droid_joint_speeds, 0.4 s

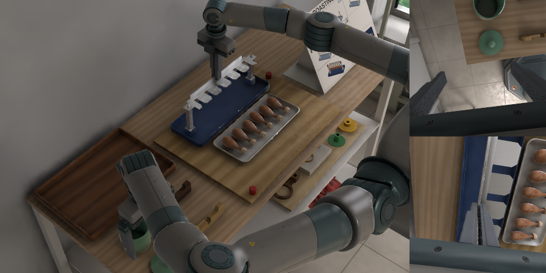R joints 89 7 -85 34 -94 91 117, 820 -129 161, 0 1 -100, -100 -1 0, 4. L joints -24 109 21 110 105 -80 26, 480 523 242, 0 0 -100, 0 -100 0, 128. Torso joints 758. Base. Camera -166 1007 1415, 47 -51 -72, -75 -66 -3

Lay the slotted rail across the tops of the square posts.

[0.00, -0.01, 0.00, -0.02, 0.00, 0.00, 0.00, 1.00, -0.01, 0.01, 0.00, 0.00, 0.00, 0.00, 0.00, 0.00, 0.000, 0.000, 0.000, 0.000]
